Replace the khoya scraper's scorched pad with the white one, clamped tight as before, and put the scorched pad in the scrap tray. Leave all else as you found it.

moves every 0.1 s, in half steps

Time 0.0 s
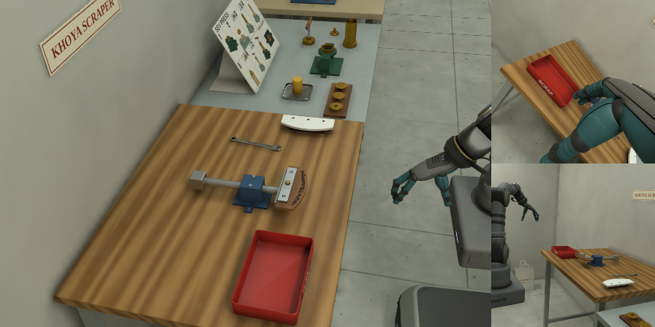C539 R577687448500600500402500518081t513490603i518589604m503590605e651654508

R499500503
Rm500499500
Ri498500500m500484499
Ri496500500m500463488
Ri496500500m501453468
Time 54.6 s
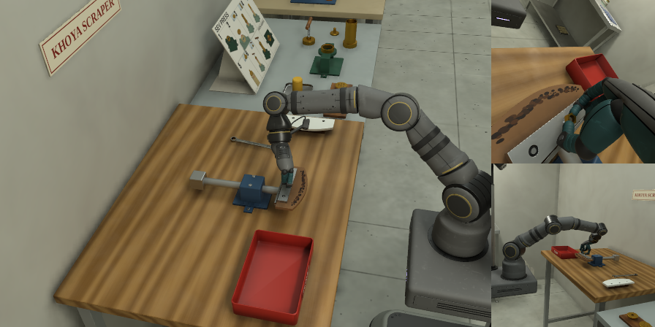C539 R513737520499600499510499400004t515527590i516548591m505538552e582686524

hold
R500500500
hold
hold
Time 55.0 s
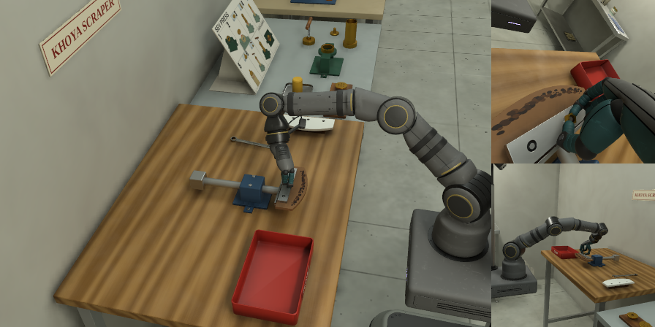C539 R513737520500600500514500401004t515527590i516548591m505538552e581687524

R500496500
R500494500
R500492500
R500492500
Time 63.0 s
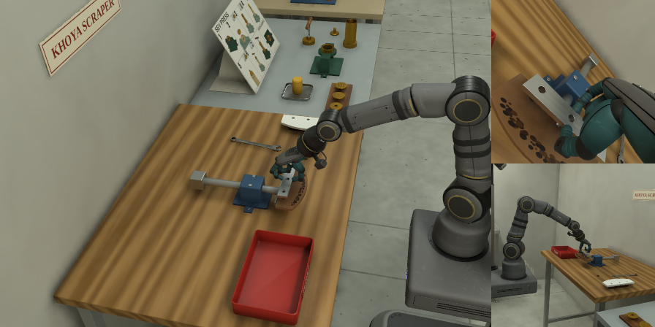C539 R513734521500600500403500526012t514521591i514555592m505536555e610660496

hold
R501494502
hold
hold
hold
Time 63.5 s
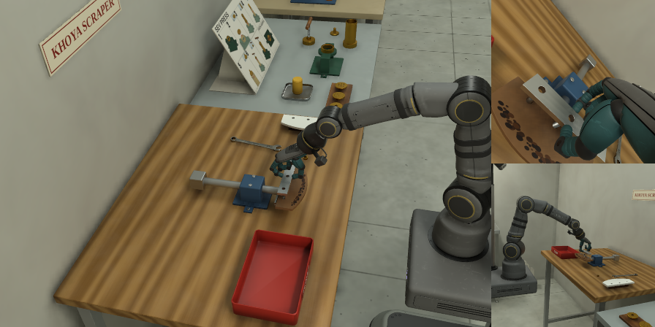C539 R514733521500600500403500526013t514521591i514555592m505537553e610660495

R515494514
R534488531
R564488556
R587494573
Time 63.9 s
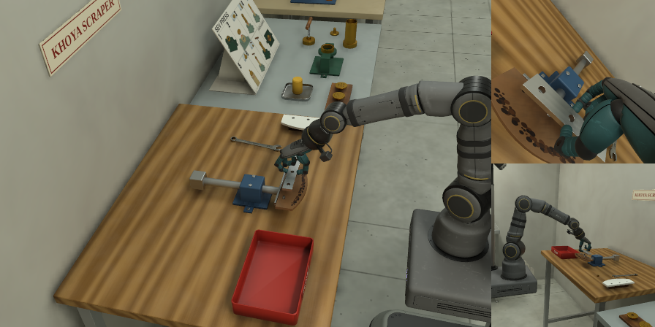C539 R518731526500600500403500526013t514521591i514555592m505537553e613660493

R602498587498500501500
R603500589
R590510578
R571528561
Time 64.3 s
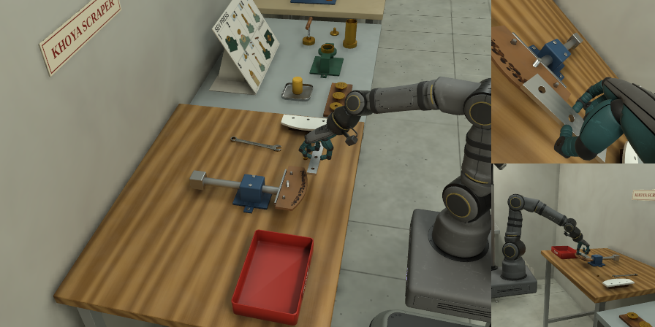C539 R534731538499600499403499526013t514521591i514555592m505537553e619659489

R544562537499498498500
R521590520
R507600508
R502592503
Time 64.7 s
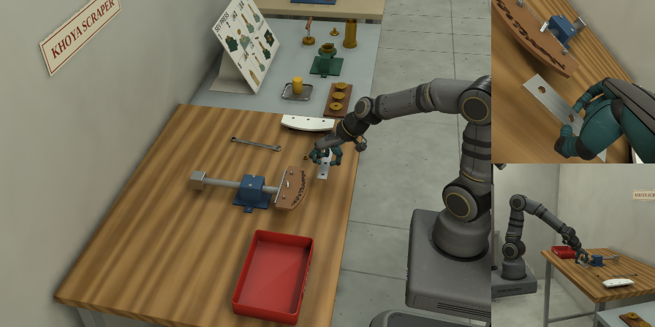C539 R542744545499600499403500525013t514521591i514555592m505537553e617659494

R500572500500500500500
R500554500
R500530500
hold
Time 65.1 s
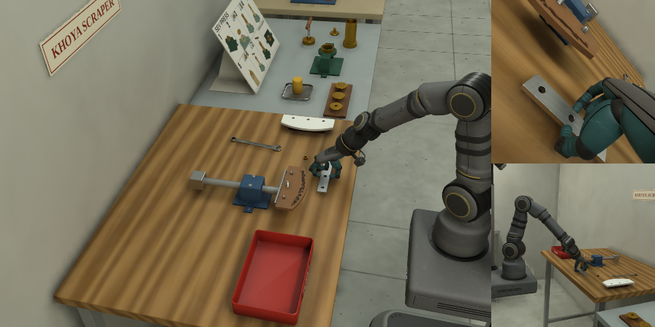C539 R542755545499600498403500525013t514521591i514555592m505537553e613660499

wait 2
Rt500506498i501492497
Rt500502499i500497499
R498498501500498500500t500499500i500501500
R498494501t500498500
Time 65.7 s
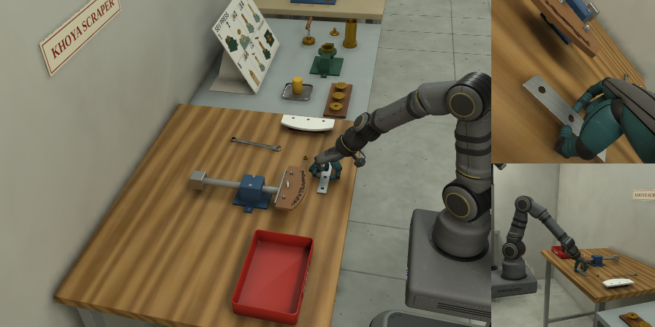C539 R542755545499600499403500525014t514521591i514557592m505537553e613660499

R500478500t500497500i500502500
R503458501t500497500i500502500
R508436498t499495500i499506500m500500501
R512424498t499494500i499508499m500499505
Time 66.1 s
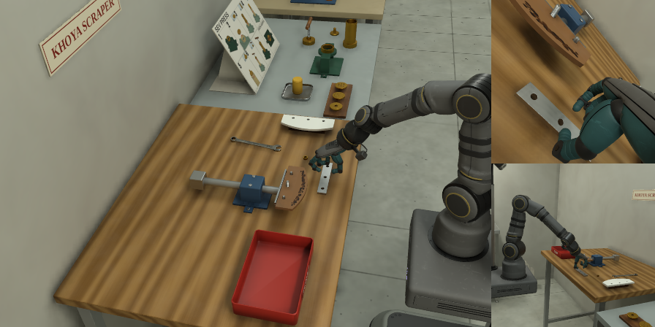C539 R542749545499600499403499524019t514517591i514560592m505537553e615660496

R518422495m500499506
R519432496m500499506
R512454498m500500505
hold
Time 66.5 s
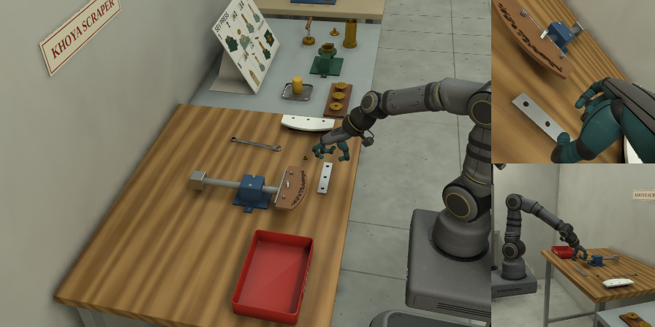C539 R545737544499600499403499524026t513513591i513566591m505536561e621659489

R501494502
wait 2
Ri500501502m500500501
Rt501497506i500506508m500501510
Rt502489512i502514513m499510528
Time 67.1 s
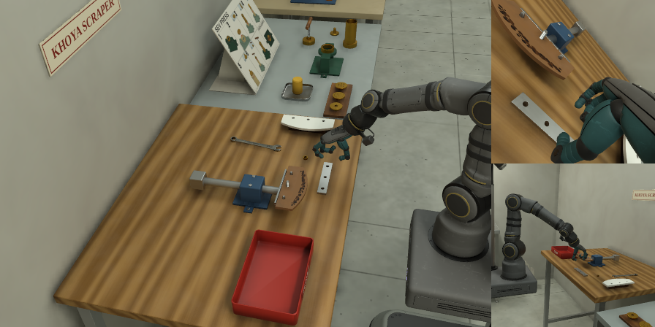C539 R546737544499600499403499524028t513512592i513568595m505536565e621659489

Rt500481511i503518510m498535539
Rt501482506i504513504m499546531
Rt500488501i503505501m500538514
Rt499495500i502503500m500524502
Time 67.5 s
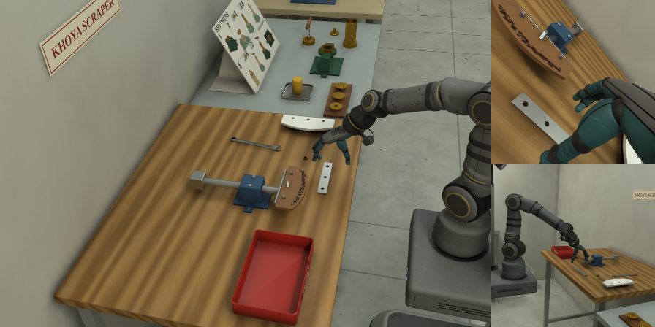C539 R546737544499600499403499524079t515492604i517587605m503578606e621659489

Rt498498500
hold
Ri500501500
R496498489507488496500t500509501i500495501m500494500
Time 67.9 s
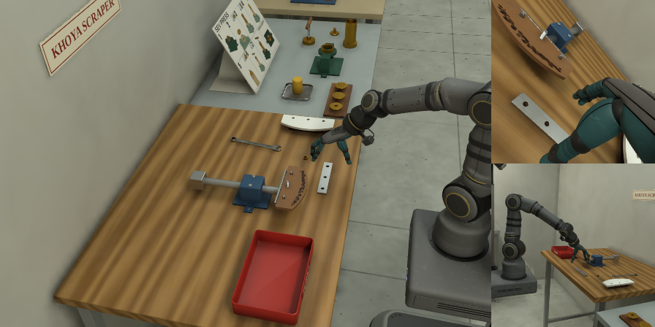C539 R546737544499600499403499524081t513490603i518589604m503589605e621659489

R491492471521468488500t500515501i500489501m500488500
R487488452538444481500t500514501i500489500m500488500
R486486443550422474500t500511500i500492499m500488500e506500474
R487490445555408471500t500511500i500492499m500488500e505500476
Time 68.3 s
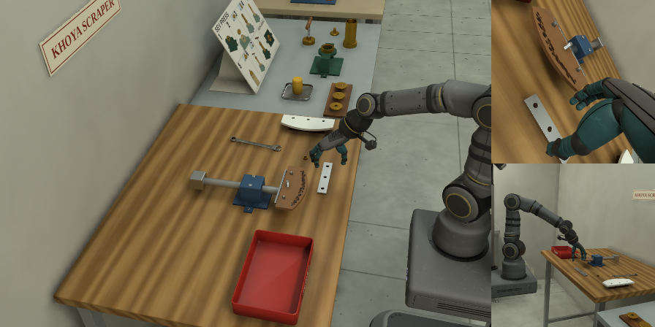C539 R544735538506598517400507498058t513505605i517575605m503576605e623659486

R490490450556400469500t500512500i500489500m500488500
R491492455553398468500t500510500i500488500m500488500
R494492457551396469500t500503500i500490500m500495500
R495494459548396471500t500503500i500495500m500496500
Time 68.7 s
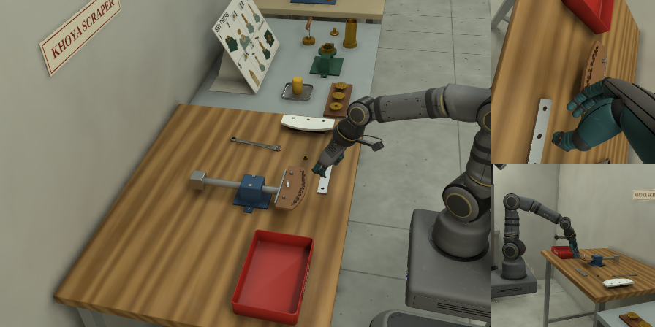C539 R542733530503585552422534448033t513517605i517562605m503562605e623659483

R497494463545394474500
R498494464546392479500t500508498i500496499m500496499
R500496468548392487500t500502500i500498500m500499500
R500496468549392493500i501500500
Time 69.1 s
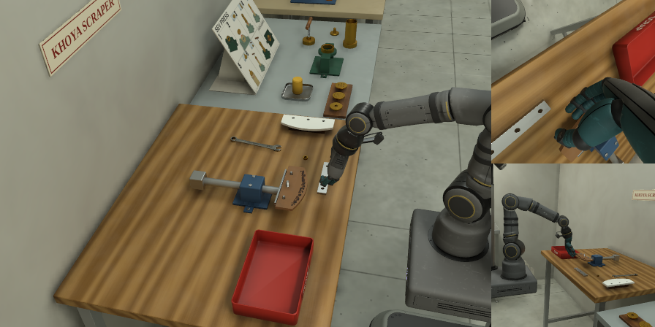C539 R541732524474569567471561426025t513521604i517558605m504559605e626659482

R500498468551392497500i500501500
R496500468551392497500t500499500i500501500
R491506468553394496500
R488514475551402497500
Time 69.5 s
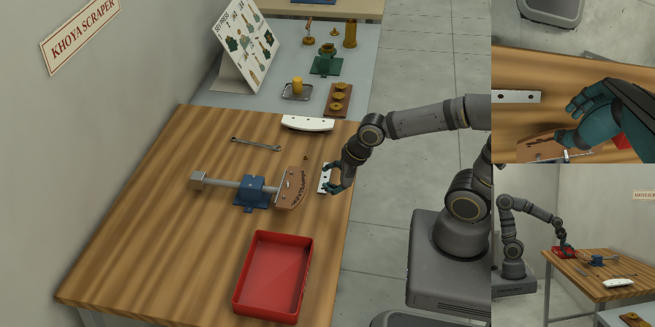C539 R539731518434551555517582445028t513519605i518559605m504559605e633660480

R487526485547414499500
R485534494544424501500e507498542
R474540503537442509500e494496554
R458542510532462524500e473494550
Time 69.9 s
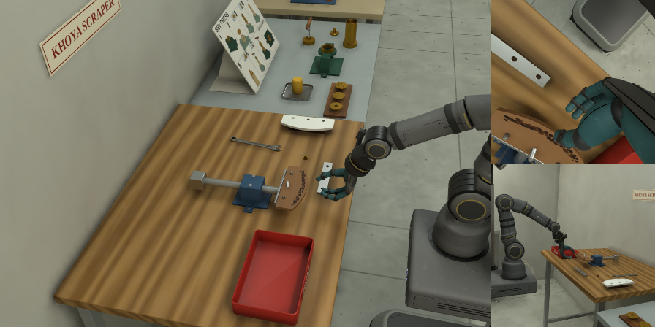C539 R536736515413539530535592482028t513519605i518560605m504559605e635660486

R447536516522482536500e453492527
R444524515517494539500e444494502
R450512512511498535500e442496482
R455508509506500531500
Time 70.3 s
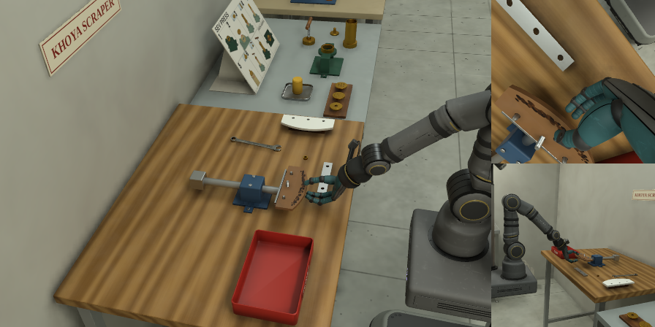C539 R528740517405519526519598496028t513519605i518560605m504559605e626659488

R464506509504500528500
R475504509
R488502507501500511500
hold
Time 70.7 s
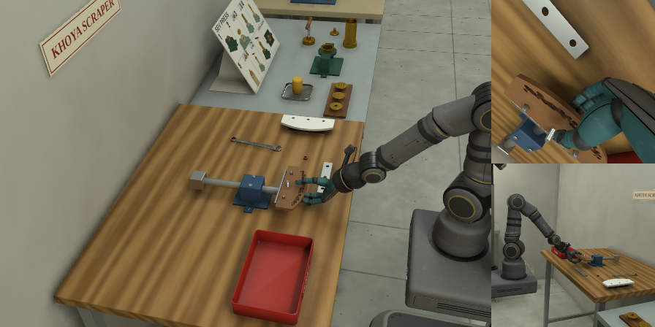C539 R522740519404504526504600499028t513519605i518560605m504559605e619659486

hold
R500500500
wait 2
Rt500503500i500498500m500497500
Rt500505500i500496500m500495500
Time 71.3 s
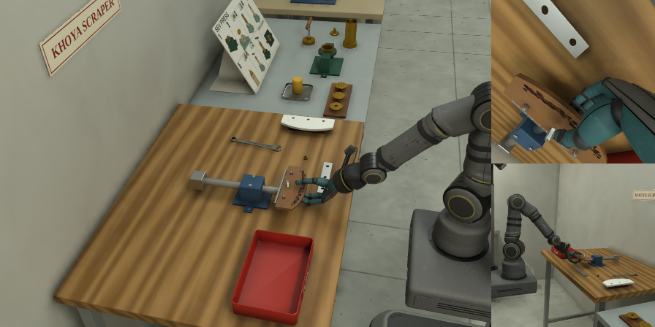C539 R522740519404503526503600499025t513521605i518559605m504558605e619659486

Rt500505500i500496500m500495500
Rt500505500i500496500m500495500
Rt500504500i500496500m500495500
Rt500504500i500496500m500495500
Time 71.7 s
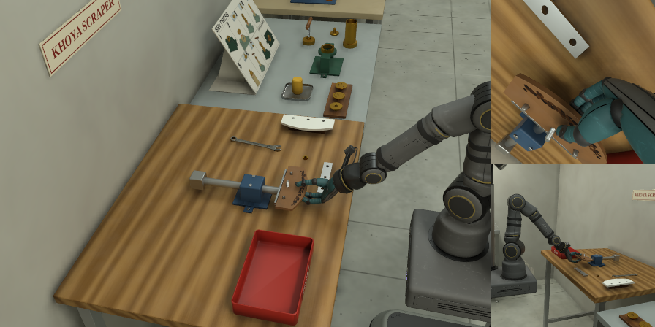C539 R522740519404503526503600499015t513526605i518554605m504552605e619659486

Rt500504500i500495500m500494500
Rt500504500i500495500m500494500
Rt500505500i500495500m500494500
Rt500505500i500495500m500500499
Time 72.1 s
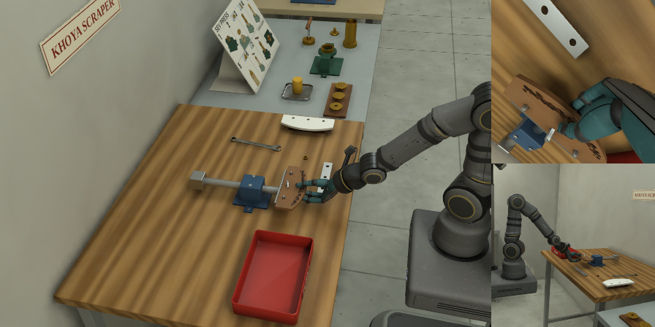C539 R522740519404503526503600499006t513530605i518548606m503547607e619659486

Rt500500499i500495500
Rt500508497i500496498m500494497
Rt502520492i499488494m500489496
Rt504530485i498481490m501487495
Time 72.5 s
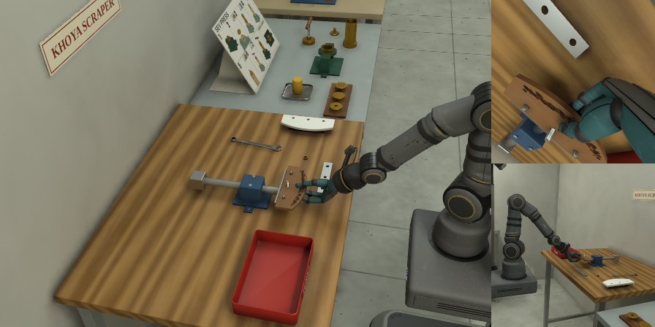C539 R522740519404503526503600499003t513531604i518546605m503546606e619659486

Rt504532483i498480490m501487494
Rm501487493
hold
hold
hold
